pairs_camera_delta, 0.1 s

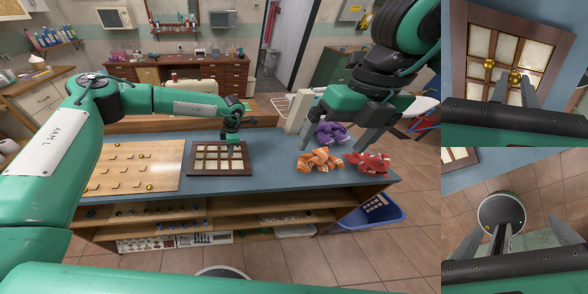R 239 -4 317, 0 73 69, 100 4 -5, 110. L 44 17 654, 1 73 69, 7 69 -72, 22. Base. Camera 531, 0 -72 -69

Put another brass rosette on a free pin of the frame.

R: position x=+0 y=+0 z=+0 | L: position x=+0 y=+8 z=+8 grip=-22 | base forward=+0 left=+0 turn_left=+0.0
